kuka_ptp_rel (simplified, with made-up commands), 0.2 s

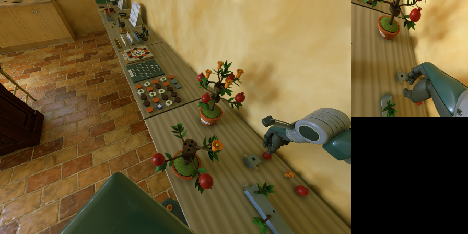R joints 77 53 -82 113 65 -80 45, 498 -153 1114, -27 -15 -95, 93 23 -30, 18, tips 15 30 124, 23 63 125, 6 63 126, -10 40 66, -22 39 60. Torso joints 881. Base. Camera 116 37 1595, 50 34 -79, 56 -83 0

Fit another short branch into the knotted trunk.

PTP_REL {A1 -1.84, A2 4.81, A3 -1.29, A4 4.58, A5 -3.89, A6 -1.20, A7 12.46}
GRIP(17.3)
